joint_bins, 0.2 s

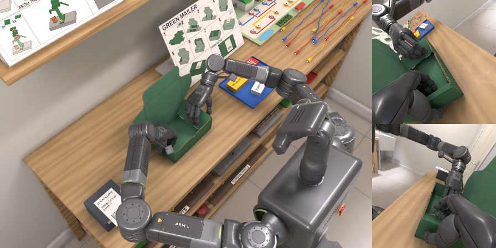R joints 82 36 -65 75 122 -83 -48, 507 -103 875, -32 21 -93, 3 98 21, 44, tips 16 17 124, 21 77 125, 4 75 125, -13 75 122, -27 76 109. L joints 99 35 -92 86 112 -60 -42, 536 73 839, 0 4 -100, -7 100 4, 42, tips 15 -19 124, 21 -75 126, 4 -76 125, -13 -75 122, -28 -78 109. Torso joints 184. Base. Camera -10 593 2018, 39 -45 -81, -74 -67 2

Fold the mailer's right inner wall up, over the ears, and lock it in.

137 107 114 92 132 96 136 90 128 131 127 128 125 128 128 125 128 128 128 128 128 124 128 128 128 128 128 128 128 128 109 128 128 128 128 128 128 128 128 128 128 128 128 128 128 128 128 128 128 128
